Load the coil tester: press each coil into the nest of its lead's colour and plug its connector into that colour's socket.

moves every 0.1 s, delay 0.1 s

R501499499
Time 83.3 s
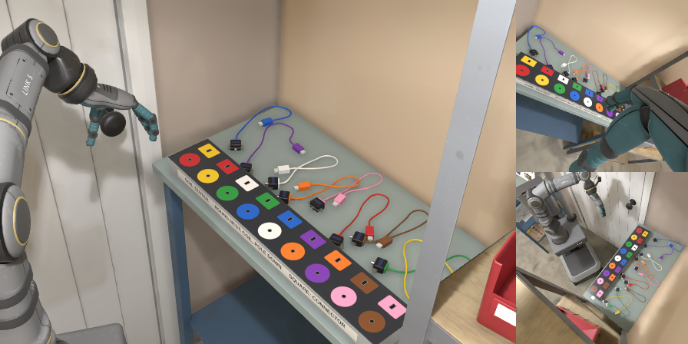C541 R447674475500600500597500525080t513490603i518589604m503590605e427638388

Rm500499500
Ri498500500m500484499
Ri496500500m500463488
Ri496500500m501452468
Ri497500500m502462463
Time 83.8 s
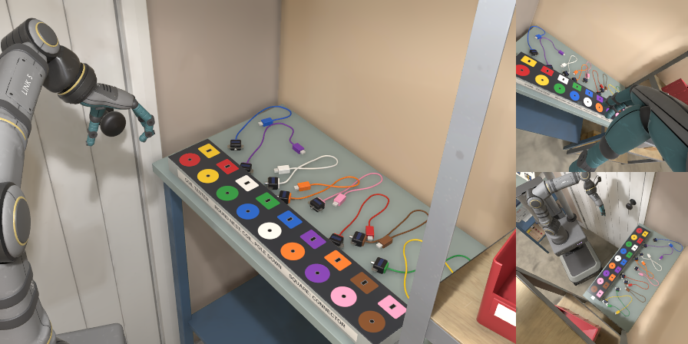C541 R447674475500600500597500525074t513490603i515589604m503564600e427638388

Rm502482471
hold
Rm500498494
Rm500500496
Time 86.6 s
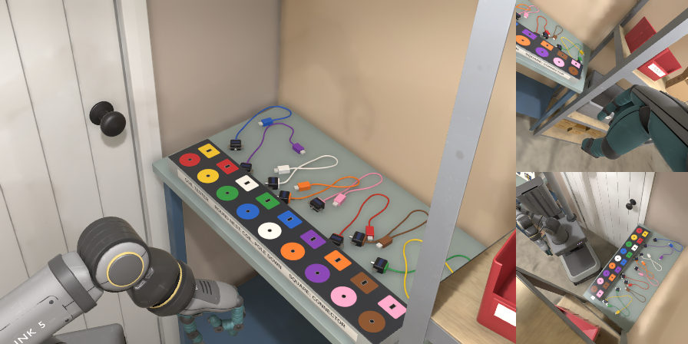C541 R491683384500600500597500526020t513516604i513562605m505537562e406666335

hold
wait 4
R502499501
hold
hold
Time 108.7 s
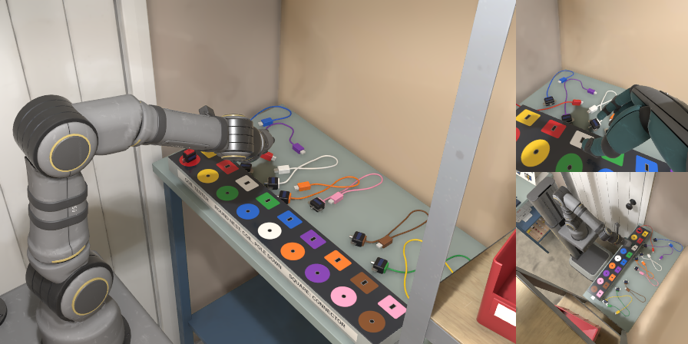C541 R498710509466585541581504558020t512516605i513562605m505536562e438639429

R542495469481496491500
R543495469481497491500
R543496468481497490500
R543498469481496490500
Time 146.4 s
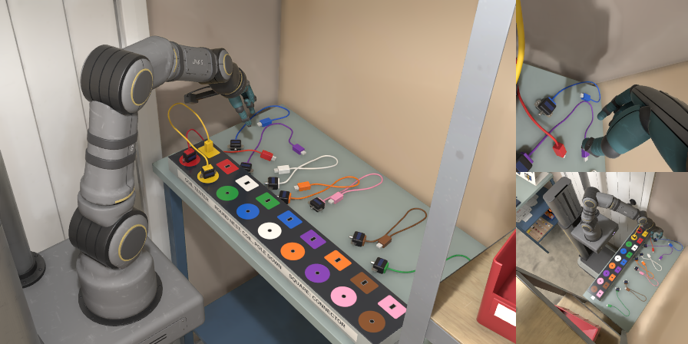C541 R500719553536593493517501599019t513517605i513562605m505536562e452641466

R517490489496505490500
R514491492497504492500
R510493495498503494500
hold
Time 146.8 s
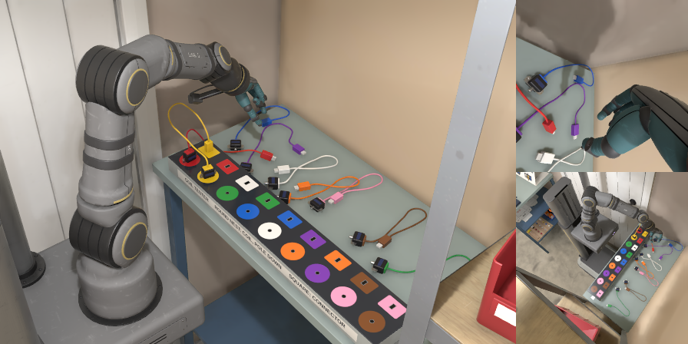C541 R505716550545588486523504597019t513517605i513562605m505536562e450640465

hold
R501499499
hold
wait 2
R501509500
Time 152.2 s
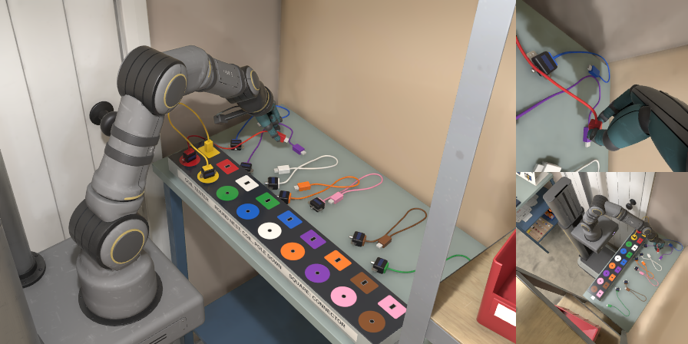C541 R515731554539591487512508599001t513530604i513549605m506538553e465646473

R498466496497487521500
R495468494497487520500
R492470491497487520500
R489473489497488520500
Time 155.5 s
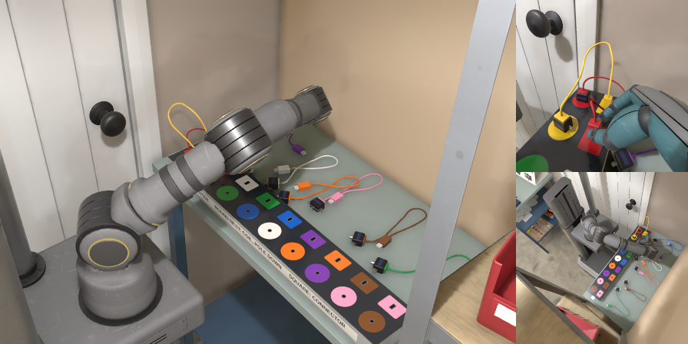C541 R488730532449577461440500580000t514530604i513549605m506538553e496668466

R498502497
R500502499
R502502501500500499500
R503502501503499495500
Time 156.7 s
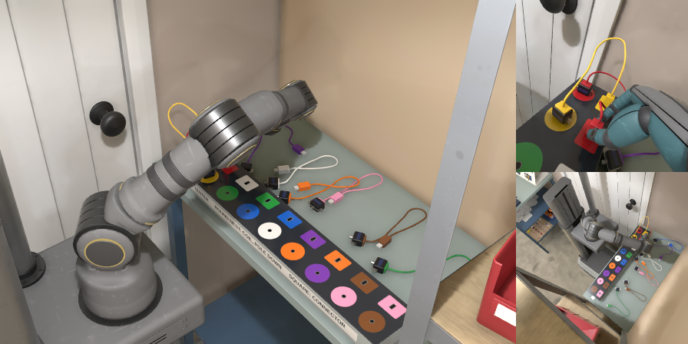C541 R488731532469592475436500577001t513530604i513549605m506538553e491660459

hold
hold
hold
hold
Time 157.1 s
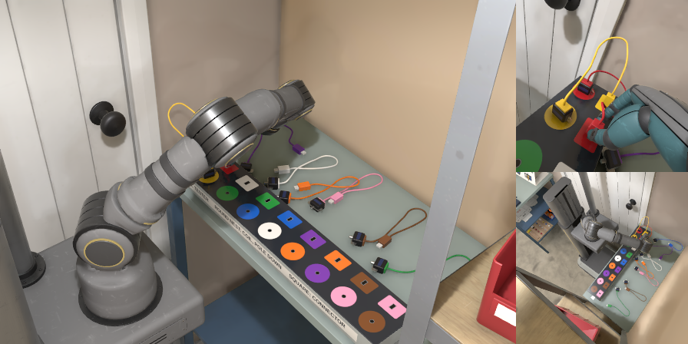C541 R488731532471593476436500577001t512530604i513549605m506538553e490659459

hold
hold
R500500499502501499500t502519492i504481491e500499494
R499499498506505496500t502520492i504479490e495492486
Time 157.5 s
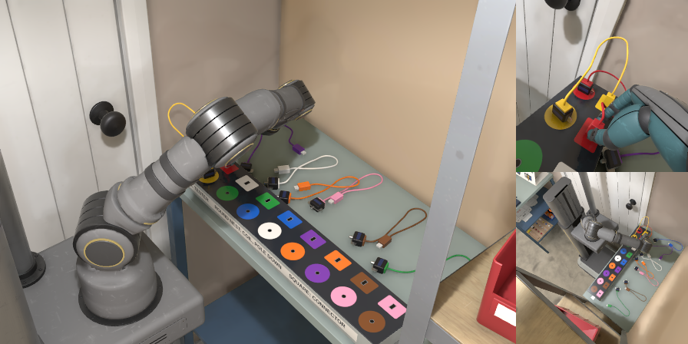C541 R488731532471593476436500577001t512530604i513549605m506538553e490659459

R499500497507506494500
R500502497506505495500t502521491
R501504498
hold
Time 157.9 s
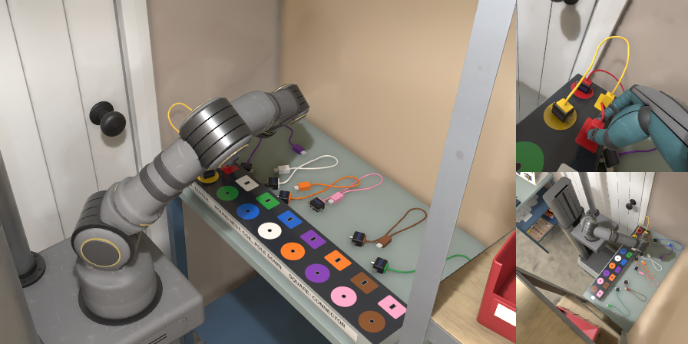C541 R488731531475596484441498581000t513530604i514548605m506538553e488656455

hold
hold
R502503500
R502505500499501500500
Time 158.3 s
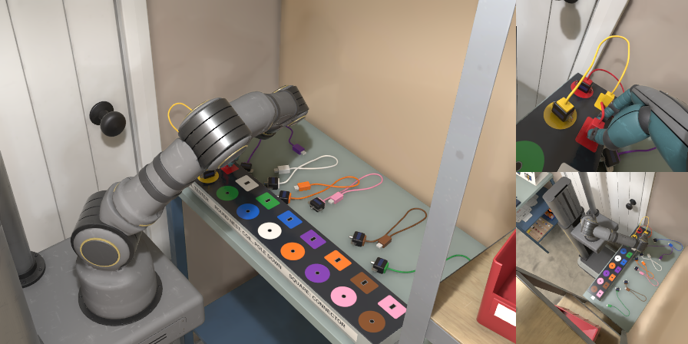C541 R488731531475596485441497581000t513531604i514549605m506538553e488656454

R502507500500502500500
R502507499
R502505499
Rt502519492
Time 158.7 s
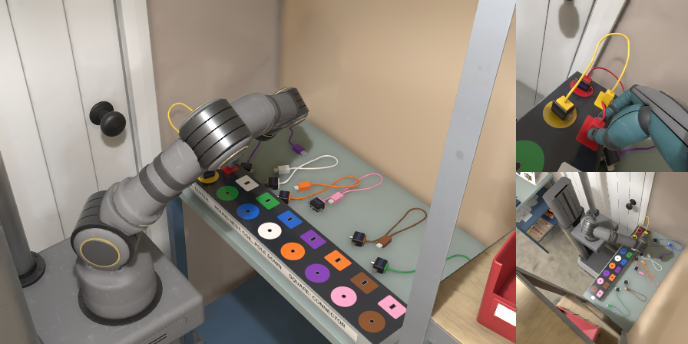C541 R488732531475596486442497582000t513531604i514549605m506538553e488656454

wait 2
R501503499t501511496i501488495
R501502500t500501500i500499500
R501501500t500499500i500501500
R501499500t500498500i501501500
Rt500498500i500501500
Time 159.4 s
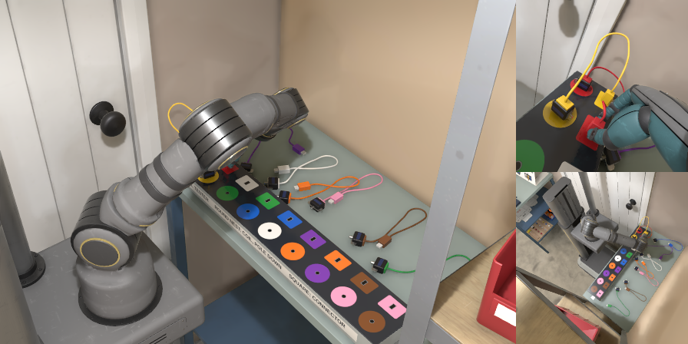C541 R488733531475596486442497582001t513530604i513551606m506538553e488656454

Rt500497500i500502500
Rt500492500i500508500m500499503
Rt500489500i500511499m500500505
Rt500490500i499508500m500500506
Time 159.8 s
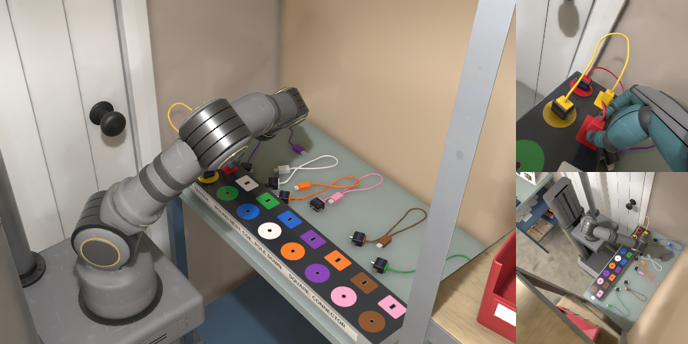C541 R488732531475596485442497582006t513527604i514554606m506537553e488656454

Rm500500505
Rm500500504
Rm500499503
R500500500
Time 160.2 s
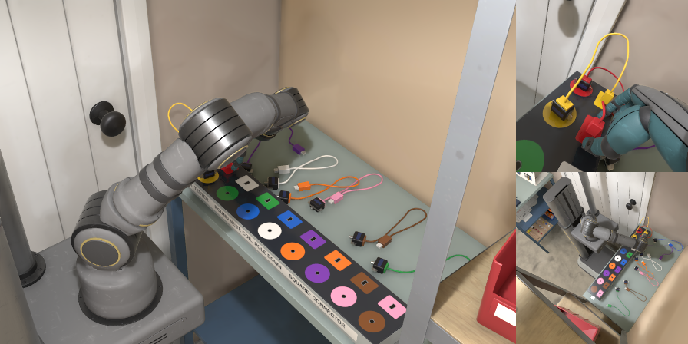C541 R488732531475596485442497582019t513517604i513562606m506537560e488656454

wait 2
R500498500
R500491500e500492499
R500482500e500483499
R500473500e499475499
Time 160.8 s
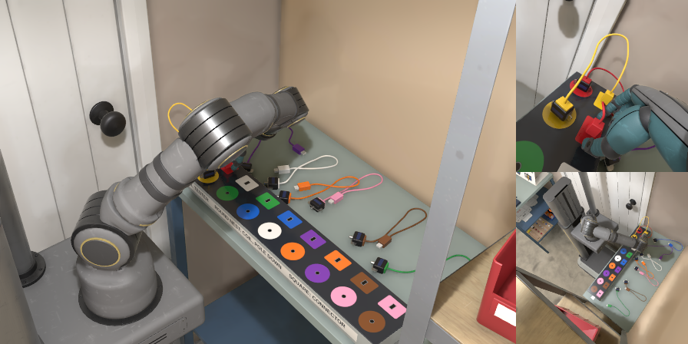C541 R488731531475596485442497582020t513517604i513562606m506536562e488656454

R500468499e498471499
R500469500m499500501e498471499
R500471500e499472500
R501476500e501474500
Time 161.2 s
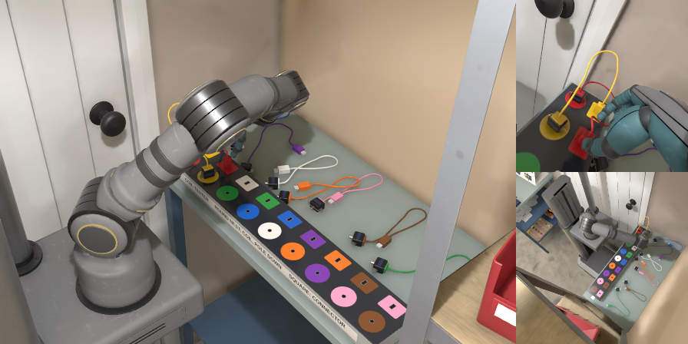C541 R488722531475596485442497582020t513517604i513562606m506536562e487647453

R501483500e503479501
hold
hold
hold
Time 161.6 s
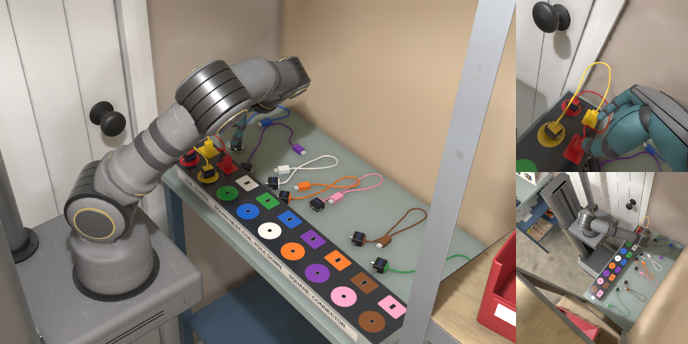C541 R488715531475596485442497582020t513517604i513562606m505536563e488640454

hold
R502498508500497499500
R504498516500494498500
R505499523500488497500
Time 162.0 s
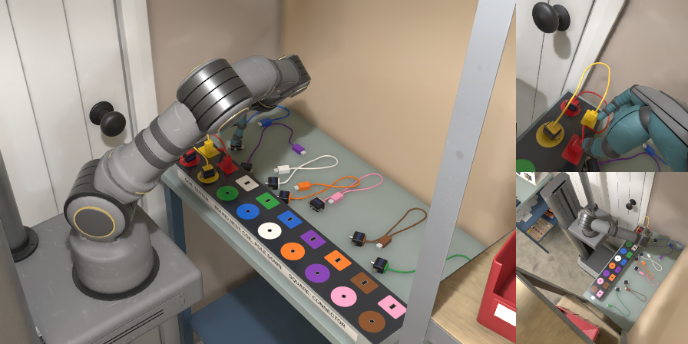C541 R488715532476596485441498581020t513517604i513562606m505536563e488640454

R506500526500483495500
R505502526500479494500
R504503526500478494500
R503505525500477494500
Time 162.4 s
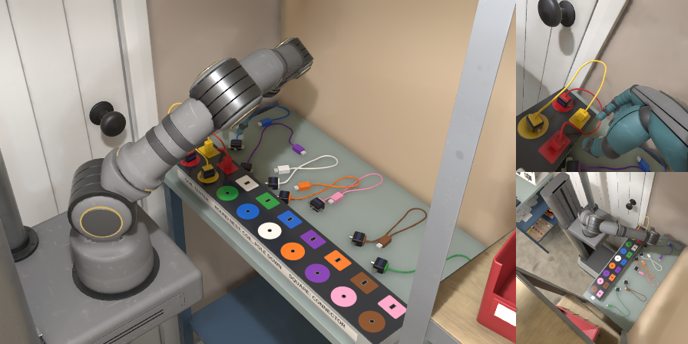C541 R490715541484597481427501568020t513517604i513562606m505536563e492645463

R503506525500477493500
R502508524500477493500
R501509524500478493500
R501511522500478493500
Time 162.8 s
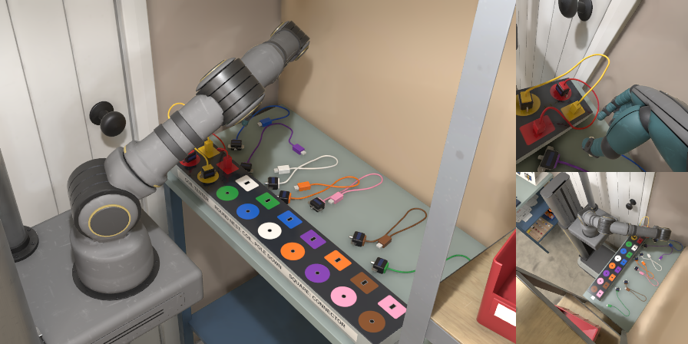C541 R491718549497598478412507546020t513517604i513562606m505536563e493653476

R500513521500478493500
R500515520500477493500
R499517518499477494500
R498520517499477494500
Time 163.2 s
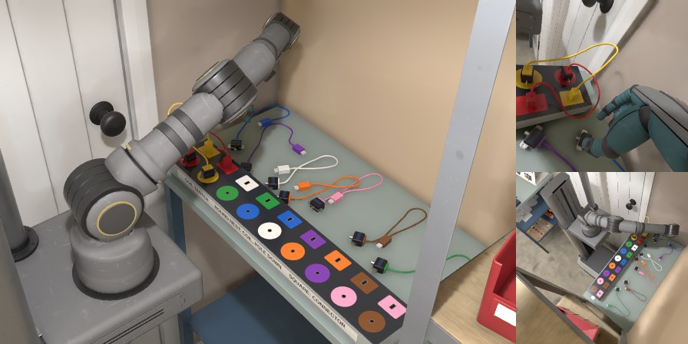C541 R492722556510597479403514522020t513517604i513562606m505536563e490661489

R497523515500479494500
R497526512500484495500
R497527509500490496500
R498520505500495498500
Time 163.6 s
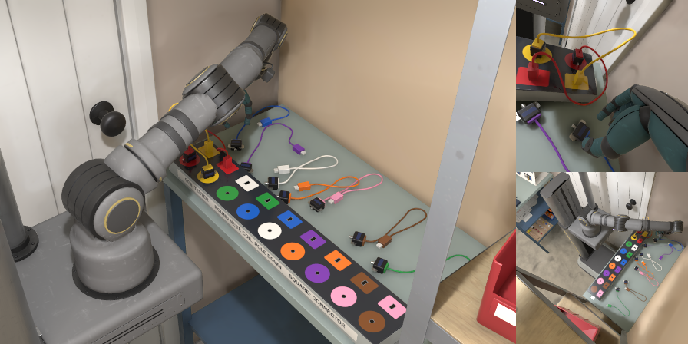C541 R491730561520596482402520500020t513517604i513562606m505536563e484669499

hold
hold
hold
hold
R500504498501501500500
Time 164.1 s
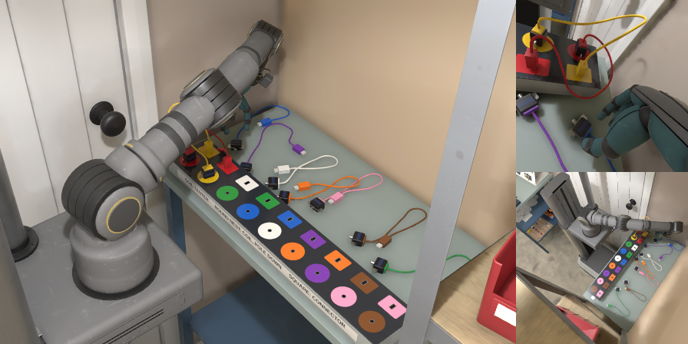C541 R491734562522596482402521497020t513517604i513562606m505536563e483673501

R500508497501502500500
R500513497501503499500
R501515497501504499500
R501515497
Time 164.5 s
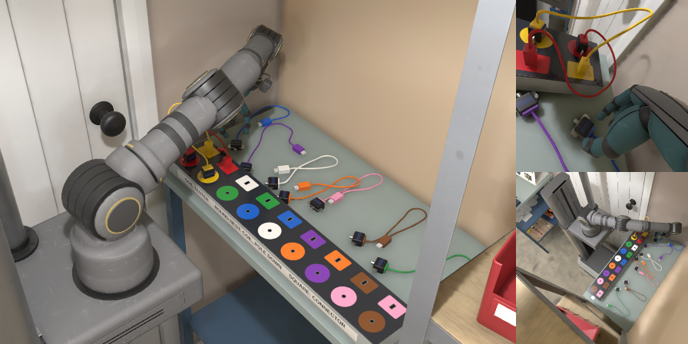C541 R491737562522596483402522499020t513517604i513562606m505536563e484672500

R500513498
R500510499
R500507499
hold
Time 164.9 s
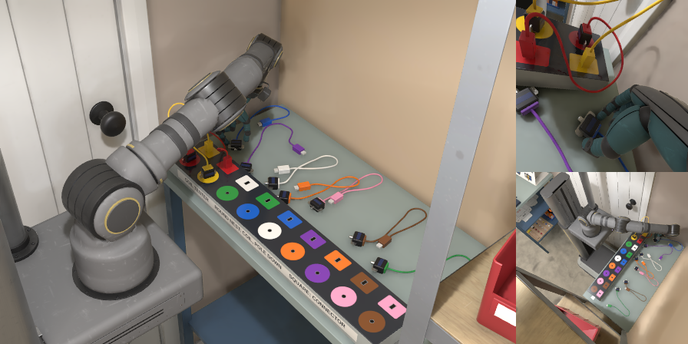C541 R491741562522596483403522502020t513517604i513562606m505536563e485673499

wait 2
Rt500505500i500494500
hold
Ri500494500
Rt500504500i500494500
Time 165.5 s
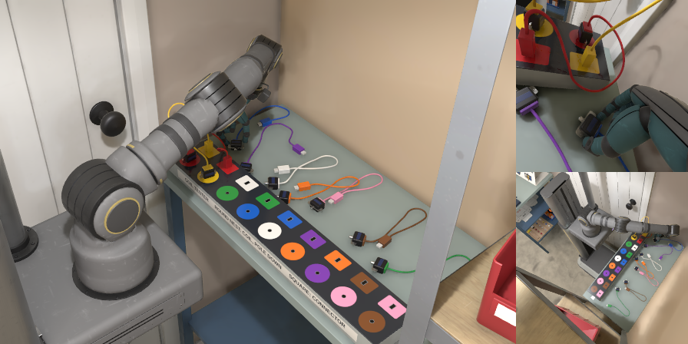C541 R491742561522596483403522502015t513520604i513558606m505536563e485673499

Rt500502500i500496499
Rt500506499i501492498m500500498
Rt501510498i502489497m501500497
Ri501490497
Rt500511497i501489497m500500497
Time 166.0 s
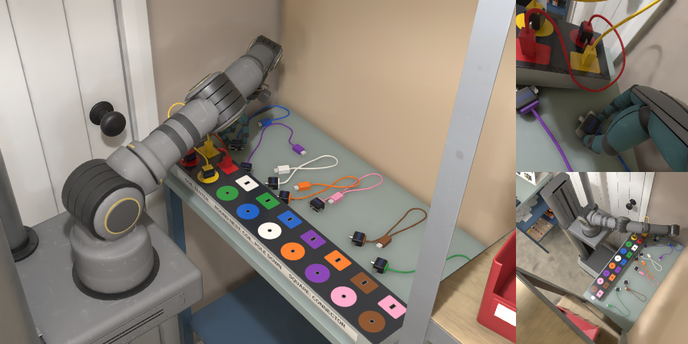C541 R491742561522596483403522501012t513521605i513555605m505536561e485673499

Rm500500497
hold
Rm500500497
hold
hold
